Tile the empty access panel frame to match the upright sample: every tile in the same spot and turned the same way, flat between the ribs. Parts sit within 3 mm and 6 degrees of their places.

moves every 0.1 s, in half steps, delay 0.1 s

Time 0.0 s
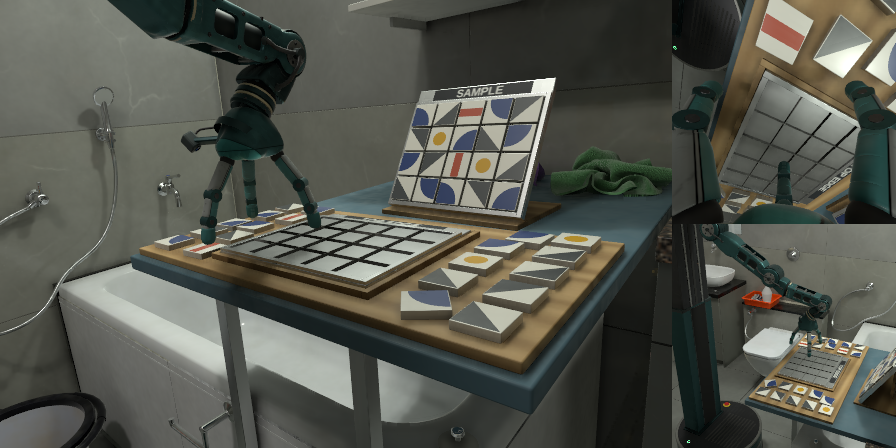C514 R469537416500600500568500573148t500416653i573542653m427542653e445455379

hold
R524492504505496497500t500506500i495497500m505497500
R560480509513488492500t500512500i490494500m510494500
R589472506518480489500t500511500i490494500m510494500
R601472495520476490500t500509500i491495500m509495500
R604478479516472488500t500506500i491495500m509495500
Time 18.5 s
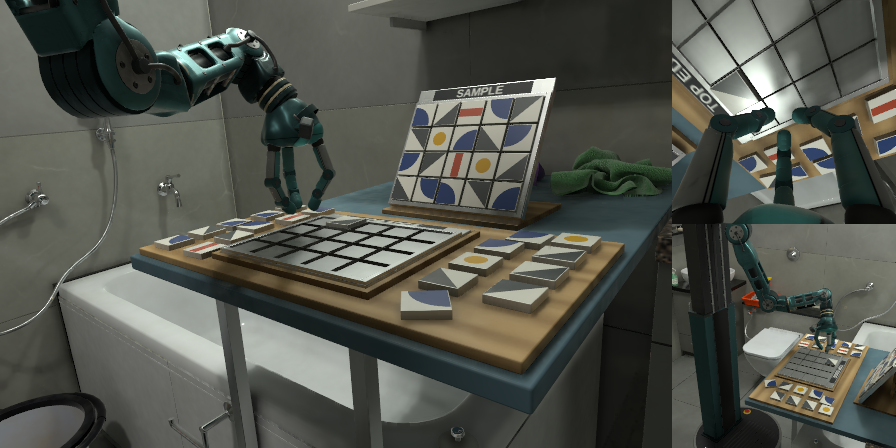C514 R479536435501600501401501514035t500473653i522513652m478513652e439487375

R403500532496464499500t500495500
R399500532496462499500
R401500533496462499500
R401502533497464501500
R405506532497466501500
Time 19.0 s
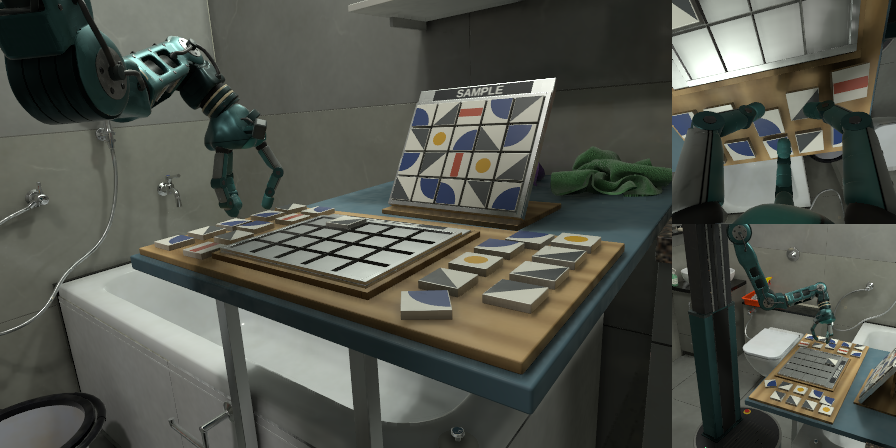C514 R454536444503600498402503481053t500465653i530517652m470517652e431487376

R423514523498472499500
R446518516498480499500
R474514508
hold
hold
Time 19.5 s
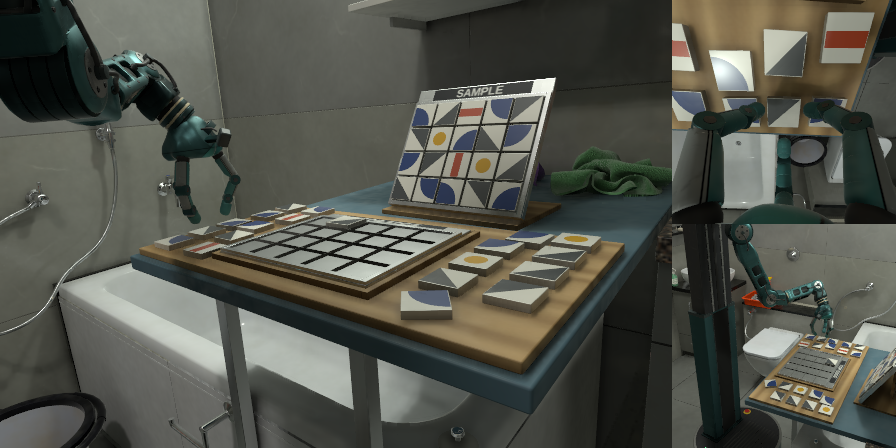C514 R439539448504600497407503464053t500465653i530517652m470517652e427486378

hold
hold
R500500500500498500500
R501508498500500500500
R503520497500504500500
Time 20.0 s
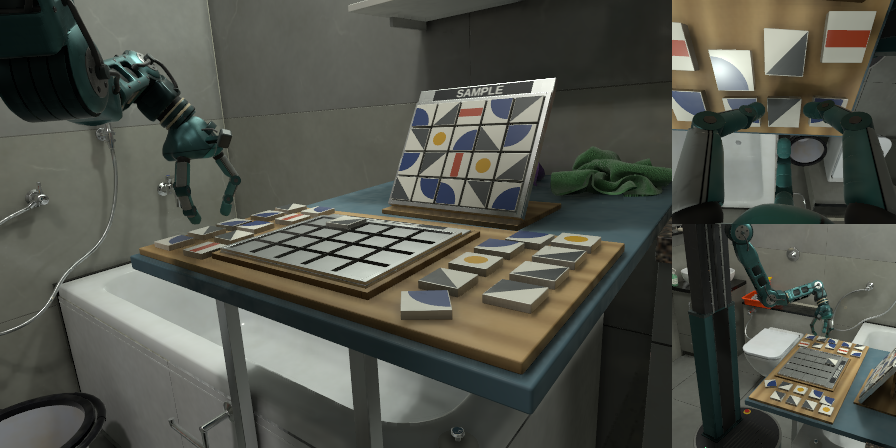C514 R439539448504600497407502463053t500465653i530517652m470517652e427486378

R503526497500506500500
R501524498
R500518500t500505500i496497500m504498500
R500510500
R500504500t500505500i496497500m501500500
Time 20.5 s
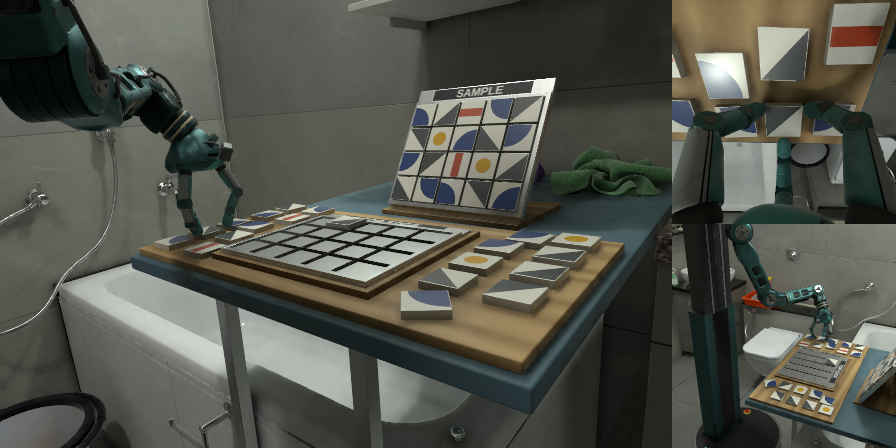C514 R439545448504600497406502466049t500468653i528516652m471517652e427486378

Rt500506500i496497500m499501500
Rt500506500i495497500
Rt500507499i499499499
Rt500507499
Rt500504498i495497498m503498499
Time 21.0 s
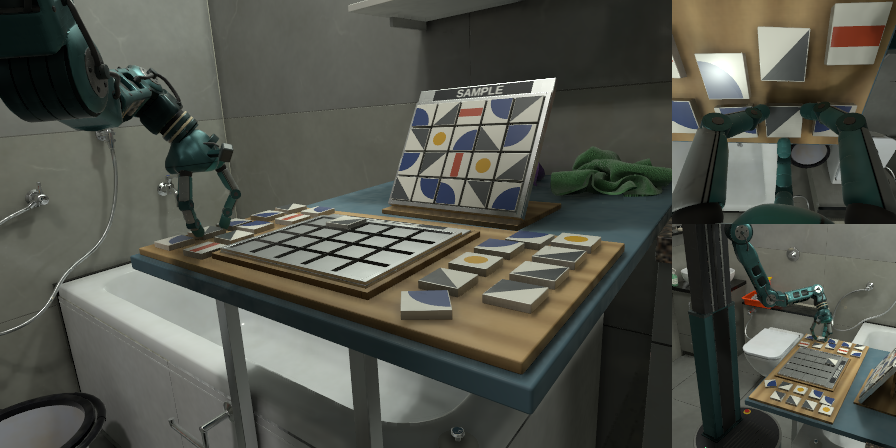C514 R440544448504600497406503466045t500473653i528516653m470517652e427486378

R498502499499500502500t500507497i490494497m508496498
Rt500507497
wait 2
R498502499
R498494499
R500480500
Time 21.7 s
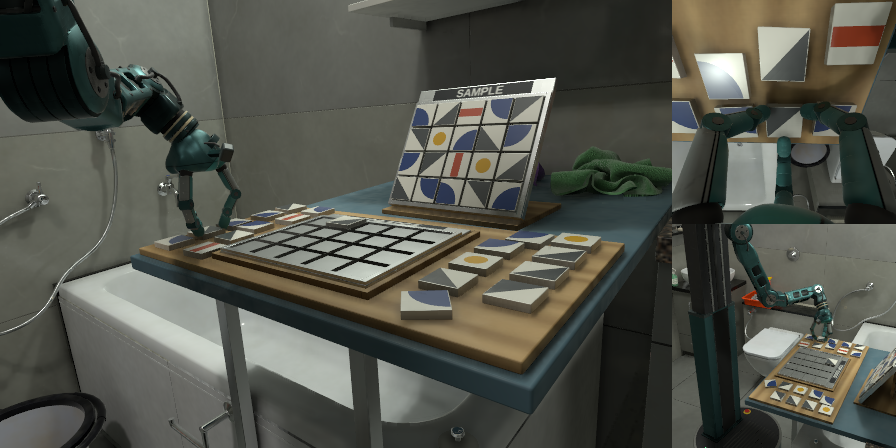C514 R439544448503600497406502466043t500473653i527516653m473515652e427486378

R514464496
R538456487
R565462475
R588480468502502501500
R600492465
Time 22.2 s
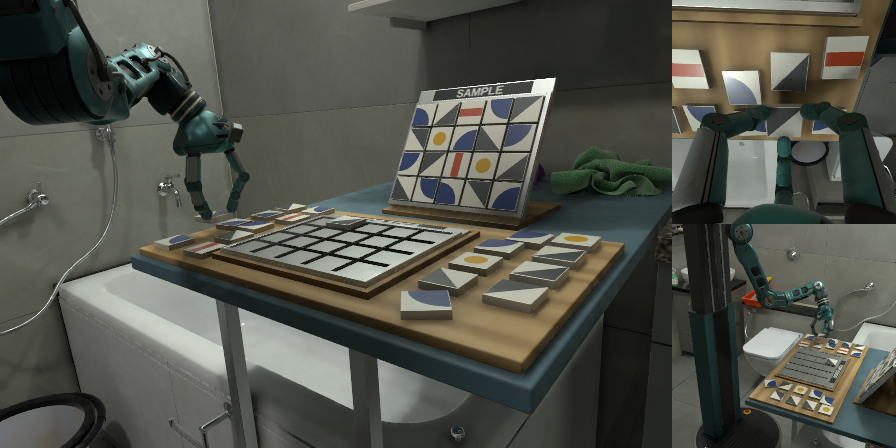C514 R449535445503600497406502466043t500473653i527515653m473515652e431488374

R602498464
R600500465500500500500
R599502467502502501500
R588502470
R569504474
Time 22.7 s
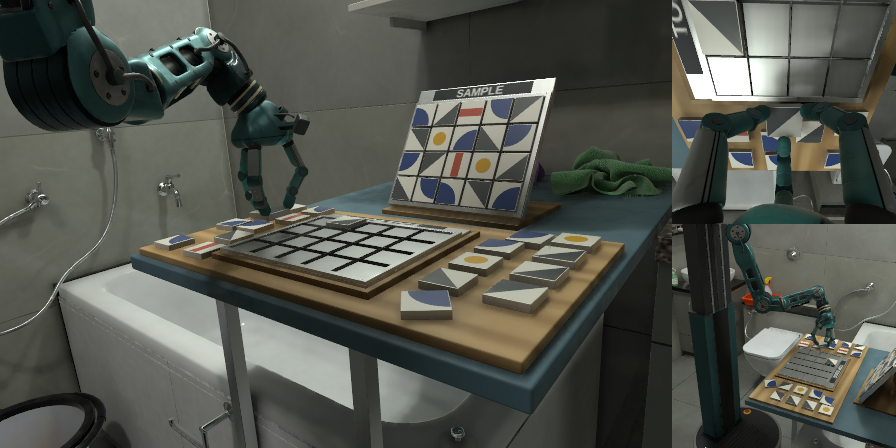C514 R476535435501600499405501468043t500473653i527515653m473515652e438489368

R543504483
R517502493500500500500
hold
hold
hold
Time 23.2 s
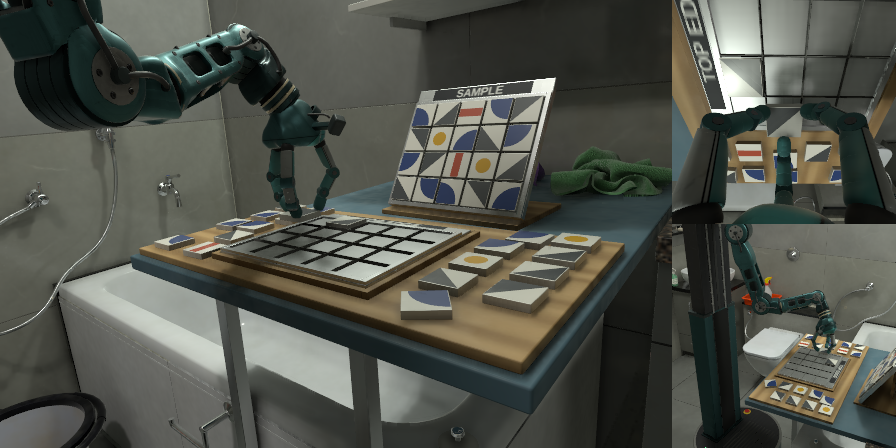C514 R483536432501600499405501468043t500473653i527515653m473515652e440489368

R502508501
R503516499
R501518498
R500518500
R500514500
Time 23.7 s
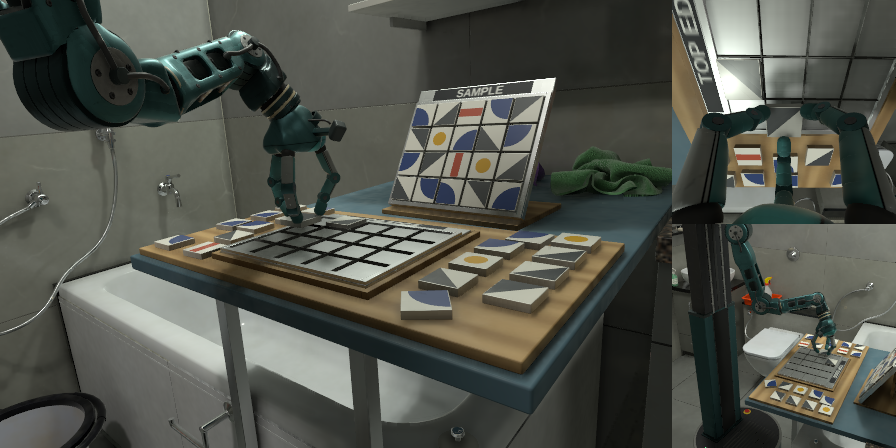C514 R483539432501600499405501468043t500473653i527515653m473515652e440489367

R500510500
R500506500
hold
hold
hold
Rt500504499i493496498m503498499
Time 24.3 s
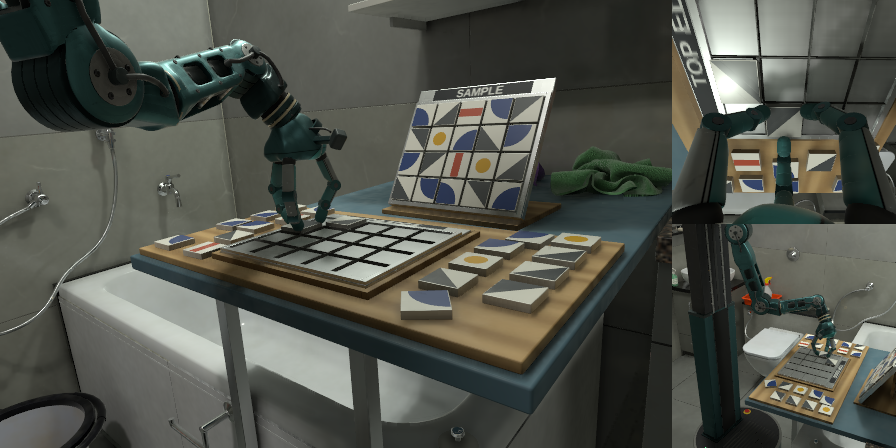C514 R483541432501600499405501468043t500472653i527515653m473516652e440489367

Rt500497499i499499499m499500500
Rt500493500i503502500m497502501
Rt500492500
Rt500495500i504502500
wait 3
R500496500
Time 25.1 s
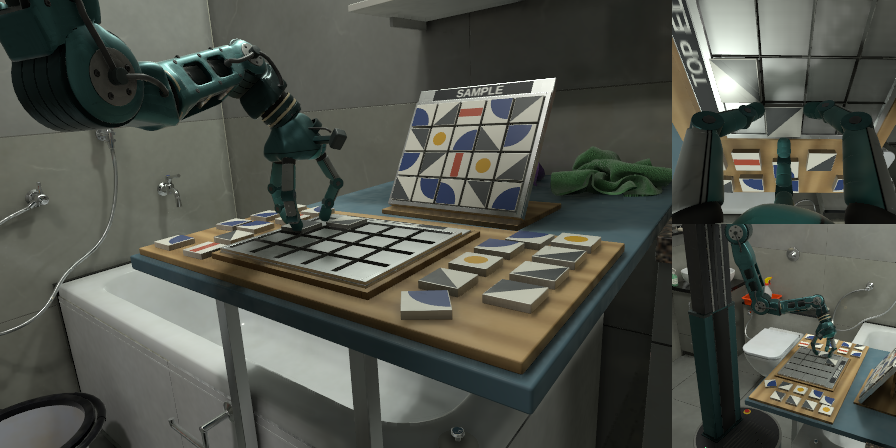C514 R483541432501600499405501468053t500465652i530518653m470517653e440489367

R497492501
R483482513
R463474530498498499500
R440480548
R426492560499496497500
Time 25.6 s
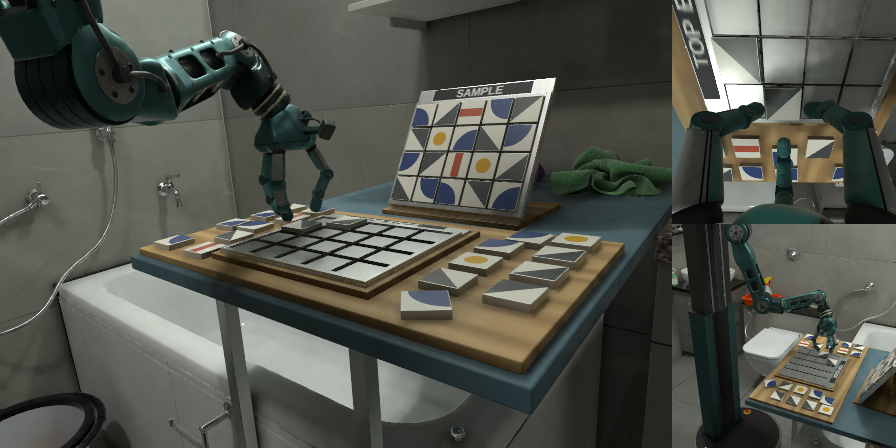C514 R476537438502600498406501467053t500465652i531518653m470517653e438488371

R418498566
R418500566500496500500
R420502565500494500500
R423504561
R438508549500496500500
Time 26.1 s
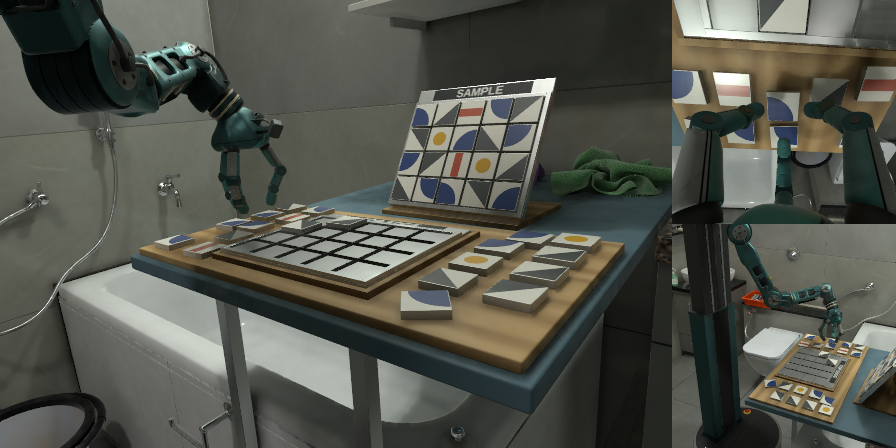C514 R455537455504600498407503463053t500465652i531518653m470517653e432483384

R455514534
R477512518
R494504504500500500500
hold
hold
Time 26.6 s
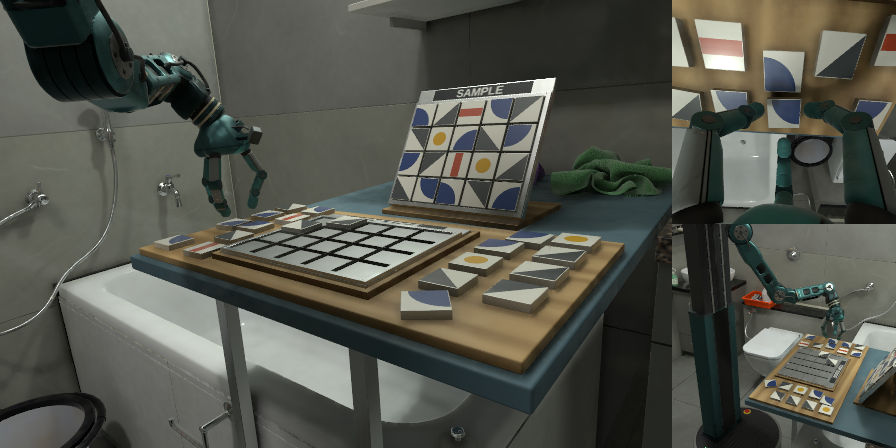C514 R449539460504600497407503462053t500465652i531518653m470517653e430481389

hold
hold
R500512500
R500524500
R500528500
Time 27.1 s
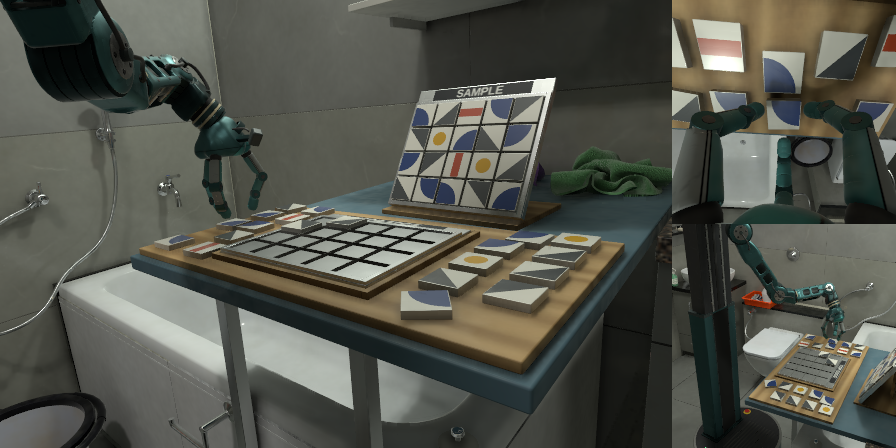C514 R449541460504600497408502462053t500465652i531518653m470517653e430481389

R500522500t500502500i497498500m503498500
R500514500t500504500i495497500m505497500
R500508500t500504500
Rt500504500i495497500m500500499
Rt500504500
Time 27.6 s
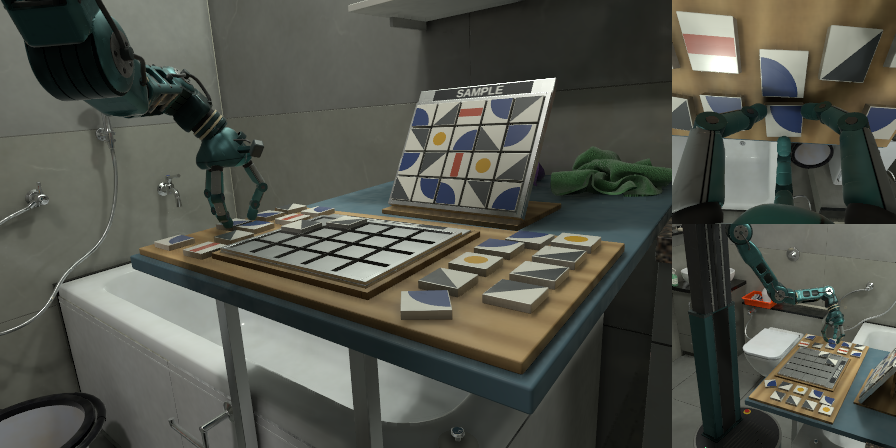C514 R449544460504600498408503462046t500469652i527516653m473516653e430480389

Rt500504500i495497499
Rt500505500i499499499
Rt500501500i496498499m502499500
R501502498t500504498i492495497m506496498
R501500498t500505498i490494497m507496498
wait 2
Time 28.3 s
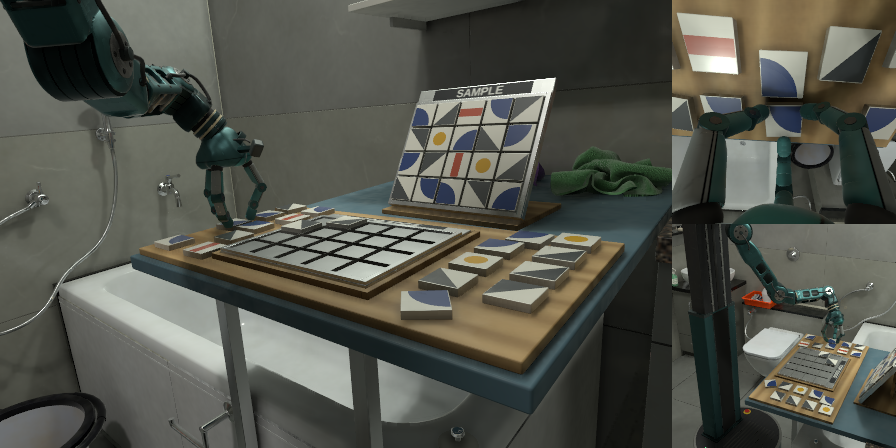C514 R449544460504600498408503462043t500471652i527515653m475515651e430481389

hold
R502498501
R500486500
R503472497
R521460481
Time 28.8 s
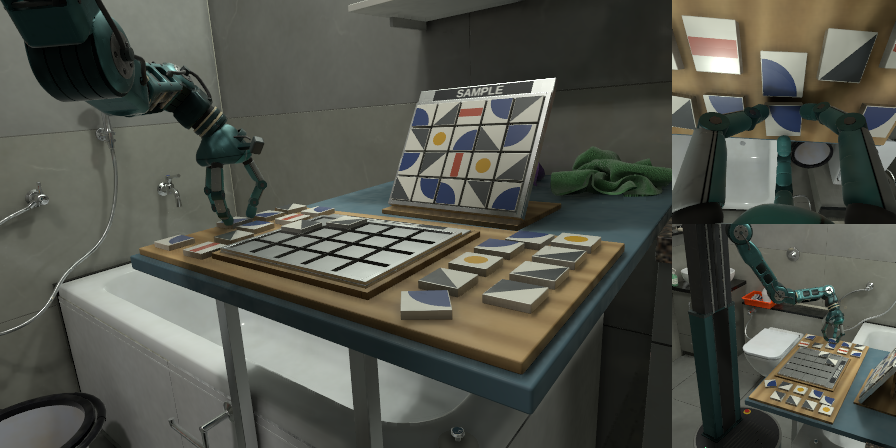C514 R449541460504600497407502462042t500471653i526515653m475514651e430481388

R543456464499502502500
R563470447
R577486437500502500500
R583496432500504500500
R583500432500504500500
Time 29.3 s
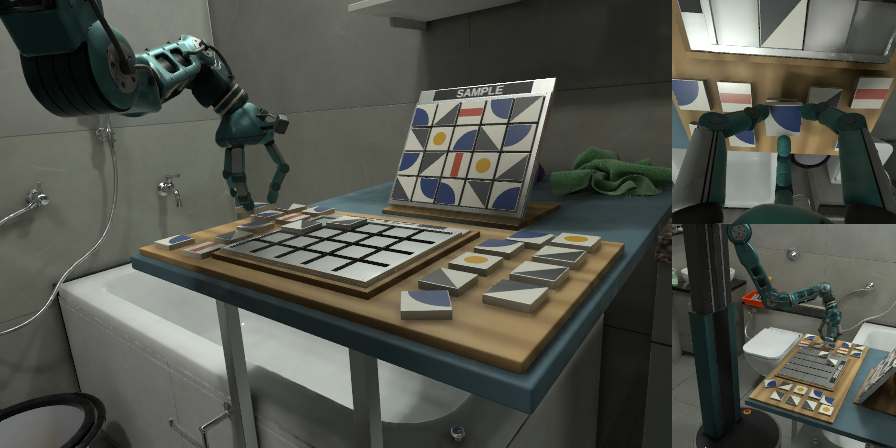C514 R466535446503600498407502464042t500471653i526515653m475514651e436486377

R581500432500504500500
R581500432
R583500432500504500500
R583500432
R581500432500504500500
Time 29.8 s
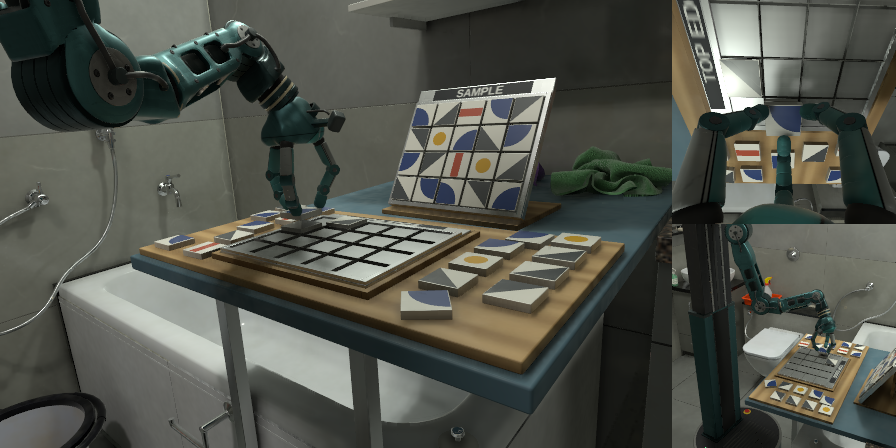C514 R488535428502600498406501467042t500471653i526515653m475514651e440489365

R578500435
R563502447502502501500
R546504462
R523504480501502498500
hold
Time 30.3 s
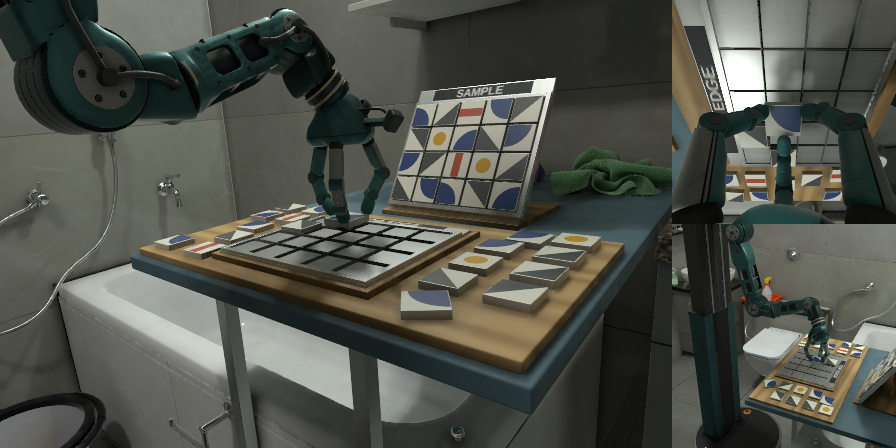C514 R502536416501600499405501469042t500471653i526515653m475514651e443490361

R500500500
hold
R500500500
R498508499
R498518499498500499500
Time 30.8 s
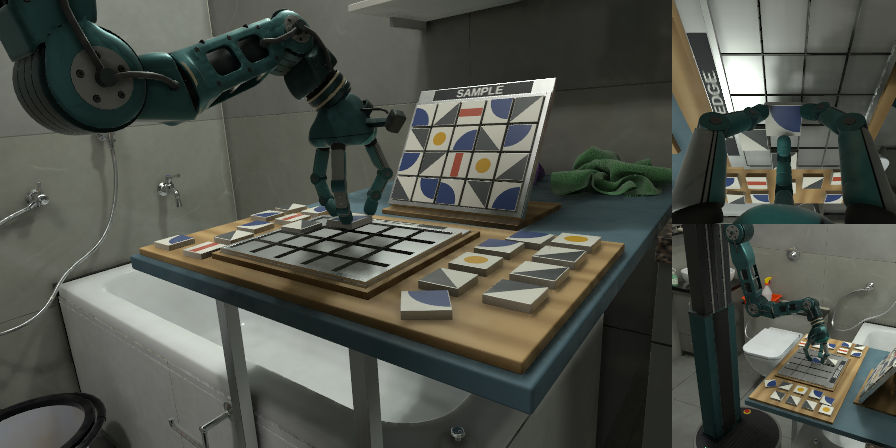C514 R502536415502600499405501469042t500471653i526515653m475514651e443490361

R497520501
R499516502
R500514500
R501512498
hold
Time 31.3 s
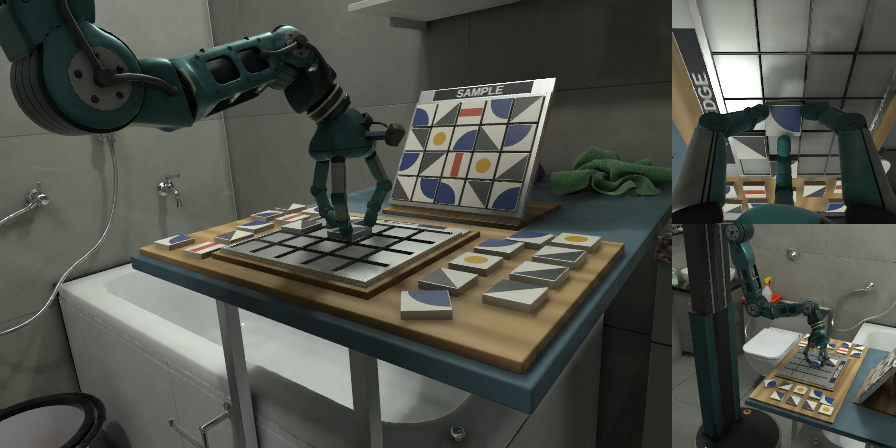C514 R502541416502600498405501469042t500471653i526515653m475514651e442490361

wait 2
Rt500505498i492496497m503498499
Rt500501499i497498498m499500500
Rt500496500i502501499m496502501
Rt500495500i504502499m495503501
Rt500495500i505503500
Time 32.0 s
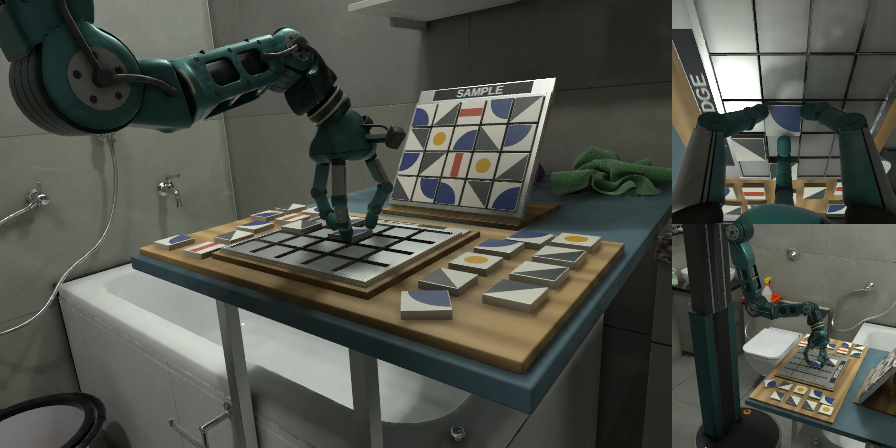C514 R502541415502600498405501469045t500469652i527515652m473515652e442490360

Ri503502500
R500498500t500499500
R500494500
R511486497
R530478493500502500500
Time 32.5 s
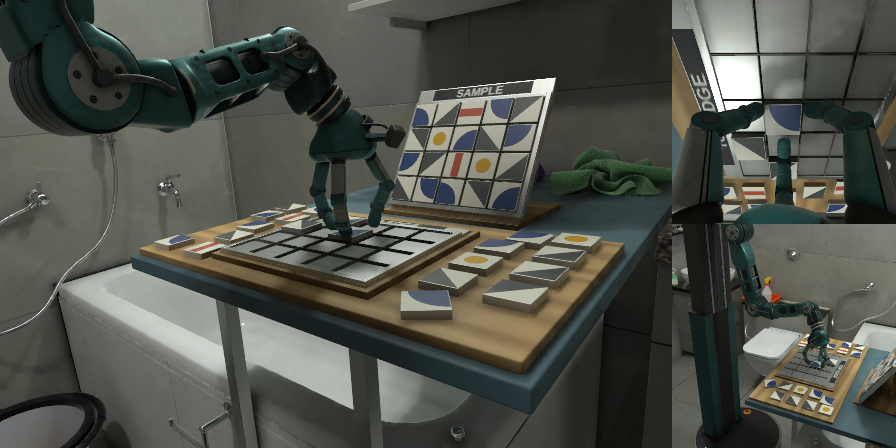C514 R502540415502600498405501469053t500465652i530518652m470517652e443490361

R554476488500504500500
R579484484500506500500
R595496480500506500500
R599500480498506499500
R598500477499504497500
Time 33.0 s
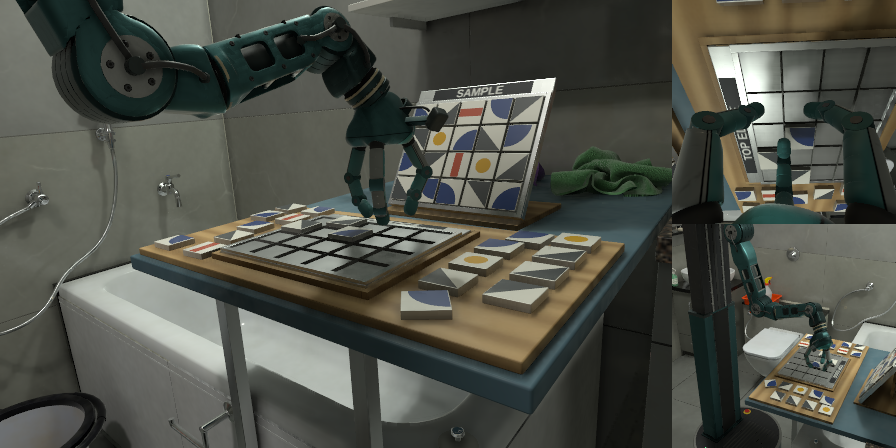C514 R521537411501600498404501473053t500465652i530518652m470517652e455486366

R596498476
R596498476501502498500
R595498478
R595500478499500497500
R595502478
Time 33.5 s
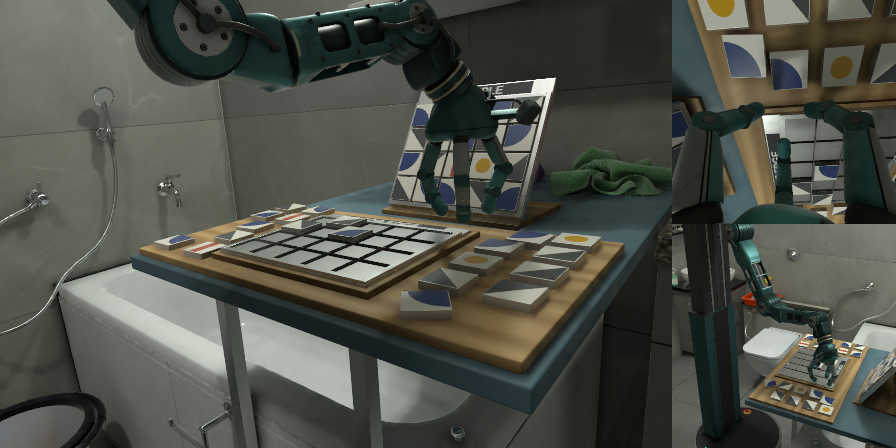C514 R546536405502600497403501475053t500465652i530518652m470517652e473477370

R581506482
R561512488
R536512493
R514506496
hold
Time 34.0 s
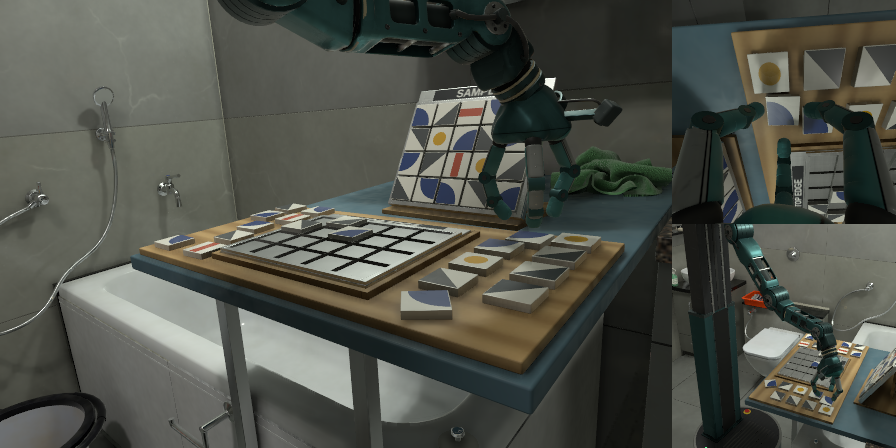C514 R563539402502600497403501475053t500465652i530518652m470517652e487465372

hold
hold
R500512500500498500500
R498526499
R500528500501498498500
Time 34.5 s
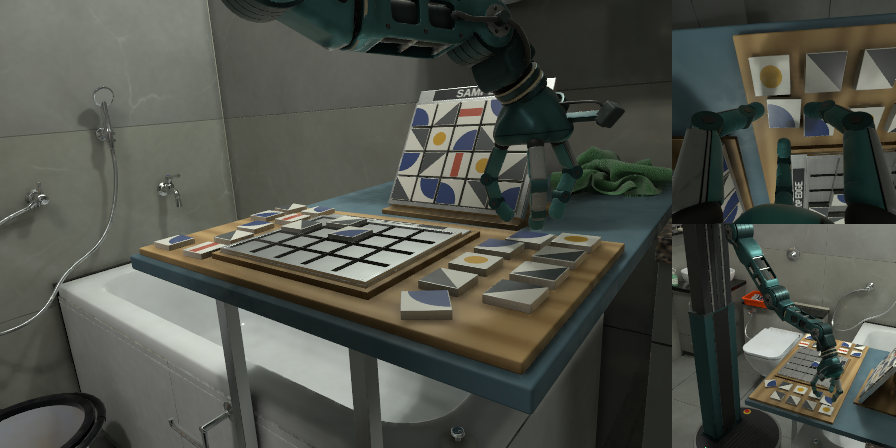C514 R563540402503600497403502474053t500465652i530518652m470517652e487465372

R500522500t500502500i498499500m502499500
R500514500t500505500i496498500m504498500
hold
R500502500t500505500i496498500m499500500
Rt500505500i496498500
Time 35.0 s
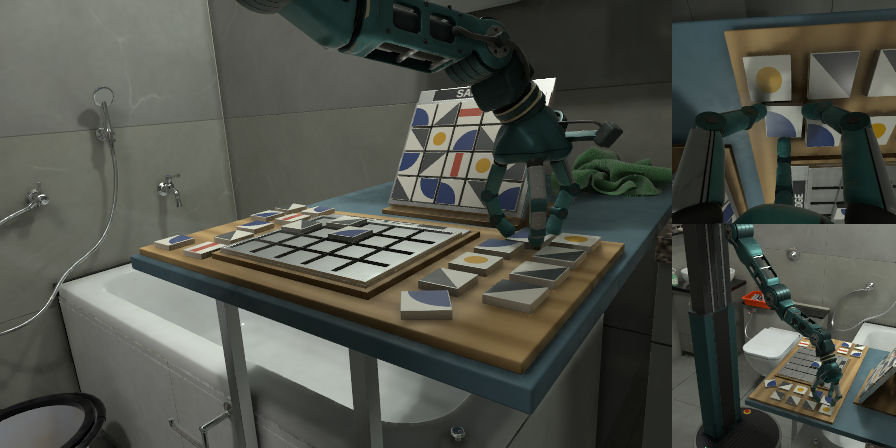C514 R563544402503600497404503473047t500469652i528516652m472516652e488464372

Rt500505500i501500500
Rt500505500
Rt500502499i497498499m502499499
R498502499t500505498i492496498m507496498
R498500499i491495498m507496498
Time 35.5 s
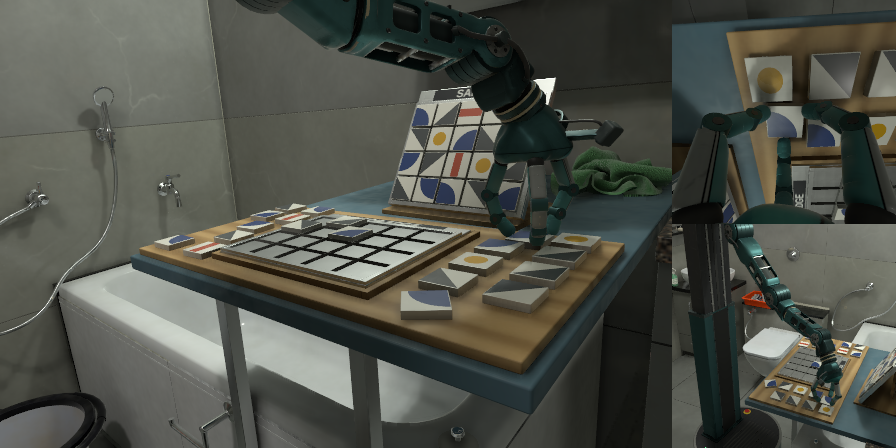C514 R563544402504600497404503473045t500472652i528516652m472516652e488464372

R498500499
hold
hold
R500498500
R498488499
R496474501
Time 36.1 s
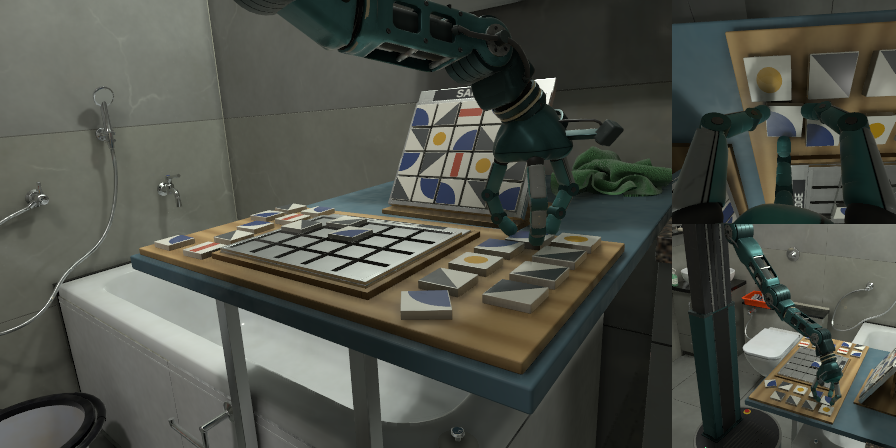C514 R563544401503600497404502473043t500472653i528516653m474515651e487465372

R481460500
R459456497
R428470494499498502500
R410484492
R402494491501496503500
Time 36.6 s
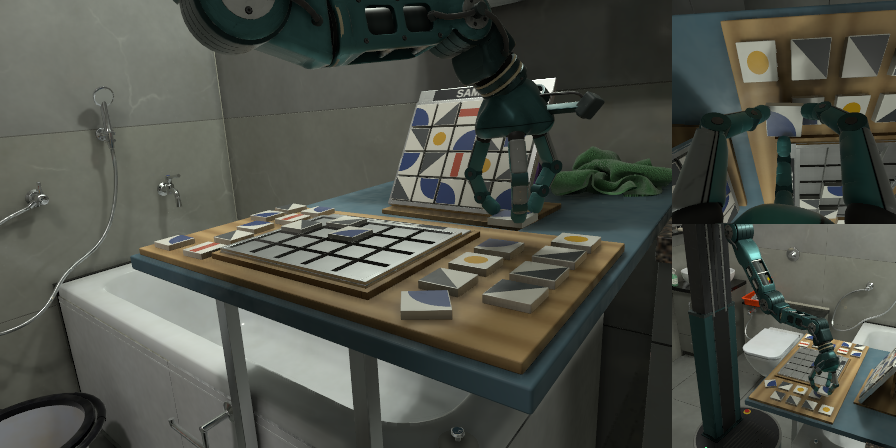C514 R552535401503600497404502473043t500472653i528516653m474515651e472478367

R401500493501496503500
R401502493501496503500
R408502493499496502500
R424504494499496502500
R447506495
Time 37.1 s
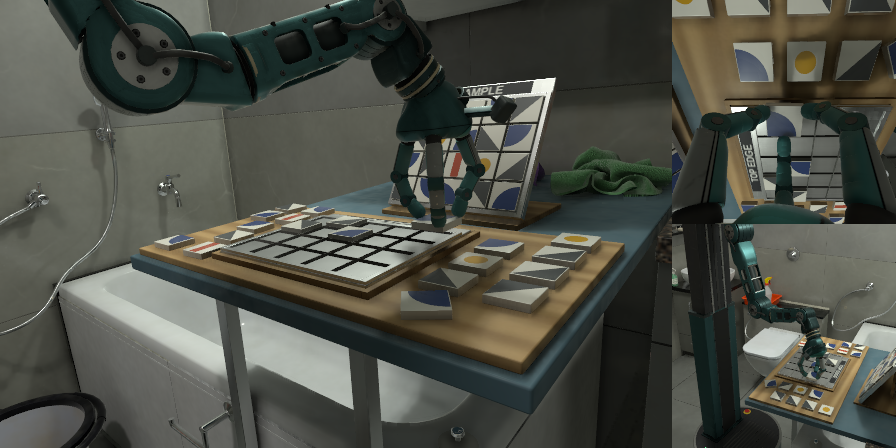C514 R527535399503600498405502469043t500472653i528516653m474515651e452489359

R473504498501498503500
hold
R500502500499500502500
R500502500
hold
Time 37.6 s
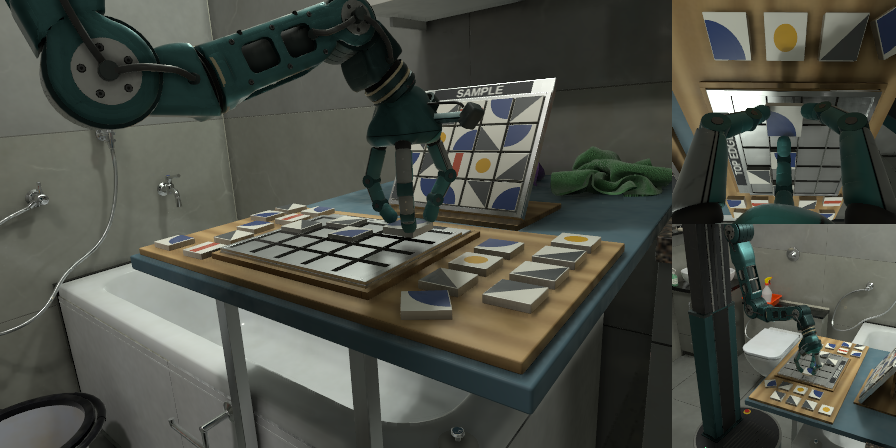C514 R522536398502600498405501468043t500472653i528516653m474515651e449489358

R500500500
R500508500500498500500
R502516501500496500500
R500520500
R500518500
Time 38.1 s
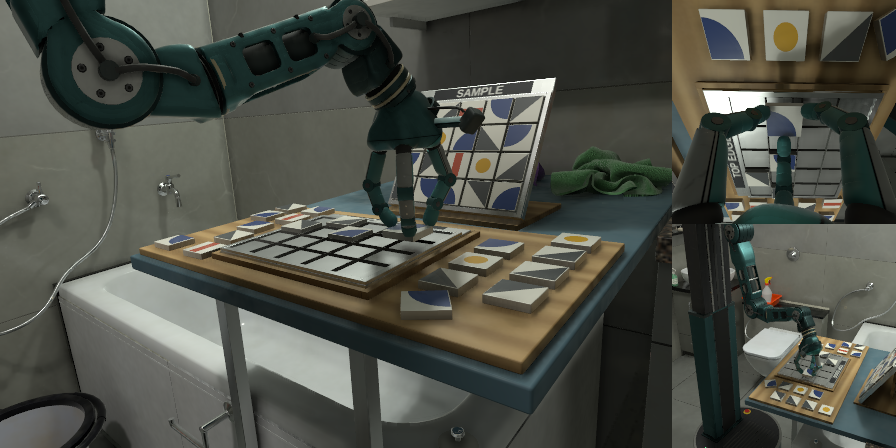C514 R522538398502600498406501467043t500472653i528516653m474515651e449489358

R500514500
R500512500
hold
hold
hold
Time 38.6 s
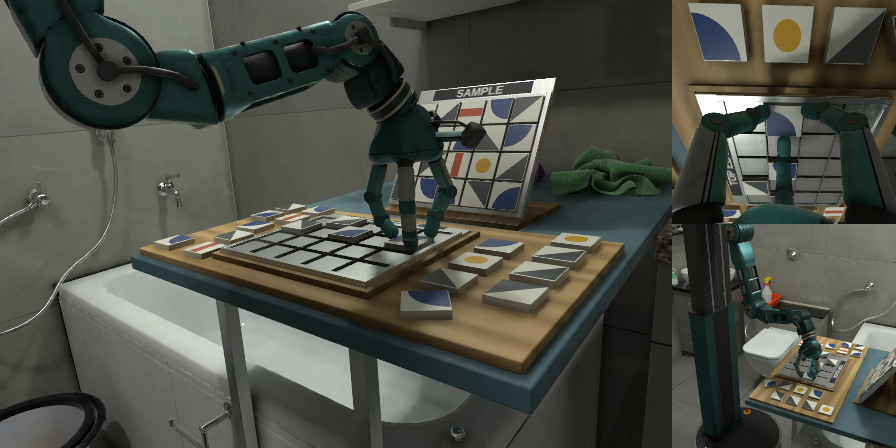C514 R522541398502600498406501467043t500472653i528516653m474515651e449489358

Rt500504498i493496497m503498499
Rt500500499i497498498m501500500
Rt500495500i501501499m497502501
Rt500493500i502501500m496503501
Ri503502500
hold
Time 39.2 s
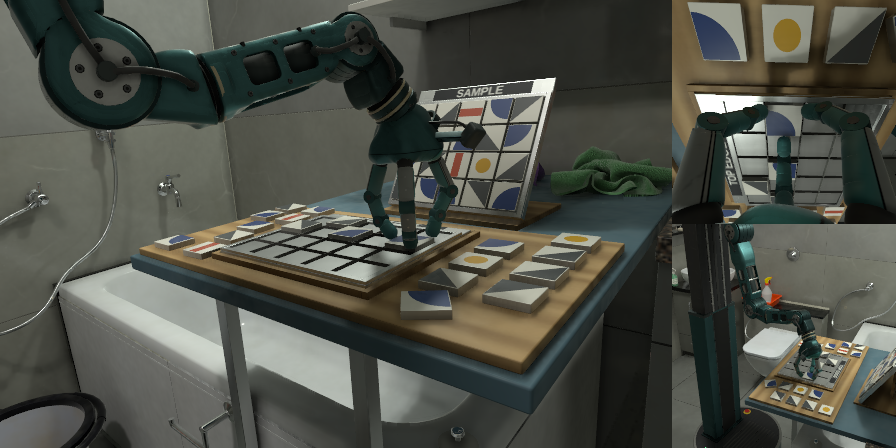C514 R522541398502600498406501467049t500467652i529517652m472516652e449489358

R500498500
R500494500
R512486495500504500500
R533476488502514501500
R559476479502524501500
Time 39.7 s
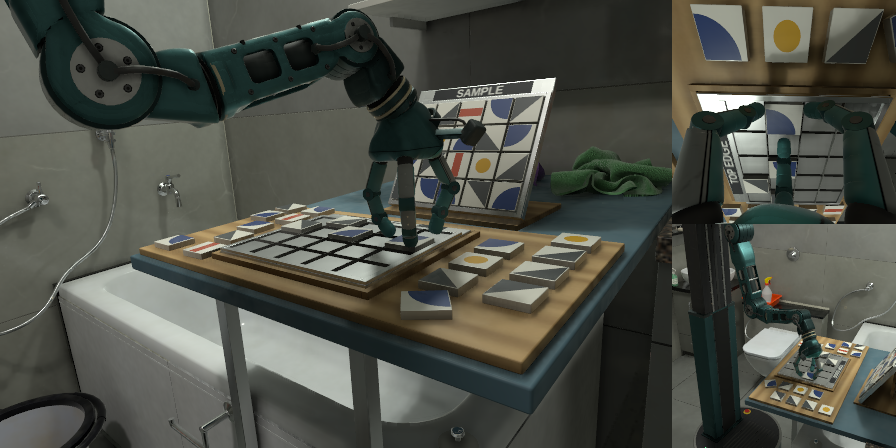C514 R523539398502600499405501469053t500465652i530518652m470517652e451489358

R580486473502532501500
R595496468504536499500
R600498465504536499500
R602498466503536499500
R602500466503536497500
